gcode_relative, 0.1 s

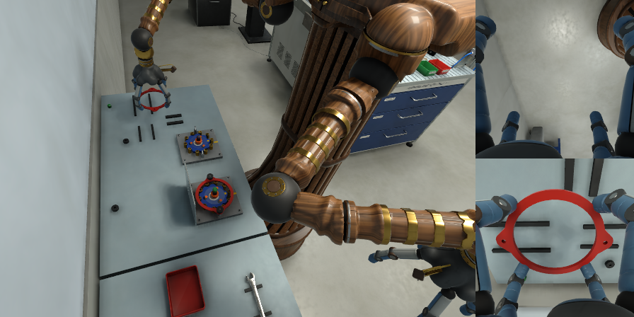R 549 -448 958, 0 -1 -100, 84 55 0, 138, tips 0 -80 179, 80 0 179, 0 78 179, -78 0 179. L 211 686 1111, 0 0 -100, 50 -87 0, 195, tips 0 110 179, 110 0 179, 0 -110 179, -110 0 179. Base. Camera 745 600 1763, -37 -53 -77, -87 48 9

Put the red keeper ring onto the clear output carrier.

T1 G91 G1 X-10.3 Y26.8 Z0.1 A0.0 B0.0 C0.0 S123.8
T2 G91 G1 X0.4 Y0.2 Z-0.2
